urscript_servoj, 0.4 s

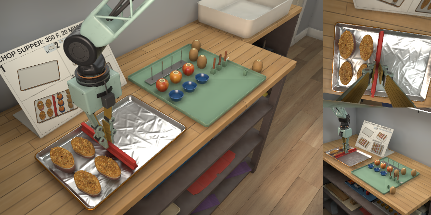R joints -33 52 82 0 46 30, 790 489 55, -1 -1 -100, 5 -100 1, 10. Torso joints 158. Camera 211 810 728, 54 -53 -65, -71 -71 -1
servoj([-0.5724, 0.9073, 1.4397, -0.0024, 0.8025, 0.5202])
rq_move(240)
set_torso([0.158])

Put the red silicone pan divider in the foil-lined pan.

servoj([-0.5724, 0.9188, 1.4461, -0.0027, 0.7802, 0.5203])
rq_move(245)
